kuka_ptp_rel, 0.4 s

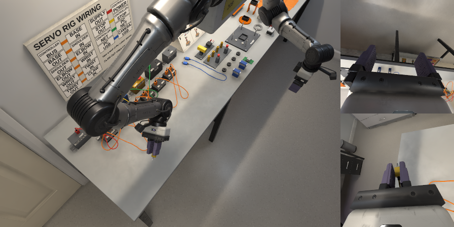R joints -18 69 -71 119 -27 -99 -6, 88 -477 940, 37 -74 -56, -93 -27 -26, 15. L joints 10 25 -32 104 27 -99 36, 403 198 944, 0 0 -100, 0 -100 0, 94. Torso joints 572. Base. Camera 339 -688 1760, -32 40 -86, 79 61 0

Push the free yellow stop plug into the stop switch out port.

R: PTP_REL {A1 -6.84, A2 3.25, A3 0.93, A4 11.40, A5 3.87, A6 -3.60, A7 15.62}
R: GRIP(0.0)
